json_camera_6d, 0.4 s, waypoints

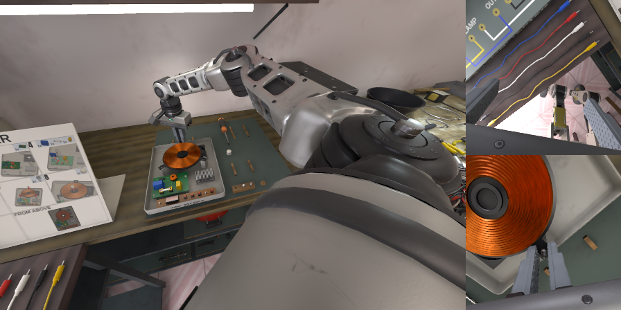R -216 -68 652, 0 71 70, -96 -19 20, 13. L -468 209 81, 0 71 71, 62 -56 56, 110. Base. Head -52 45. Camera 1286, 0 -71 -71
{"right": {"position": [-0.216, -0.068, 0.652], "rotation": [-0.276, 0.676, -0.683, -0.961, -0.193, 0.197], "gripper": 0.013}, "left": {"position": [-0.468, 0.209, 0.081], "rotation": [-0.788, -0.435, 0.436, 0.616, -0.558, 0.556], "gripper": 0.110}, "base": [0.000, 0.000, 0.000], "head": [-0.908, 0.785]}

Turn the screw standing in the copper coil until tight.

{"right": {"position": [-0.217, -0.071, 0.649], "rotation": [0.425, 0.637, -0.643, -0.905, 0.302, -0.300], "gripper": 0.013}, "left": {"position": [-0.468, 0.210, 0.081], "rotation": [-0.788, -0.435, 0.436, 0.616, -0.558, 0.556], "gripper": 0.110}, "base": [0.000, 0.000, 0.000], "head": [-0.907, 0.785]}
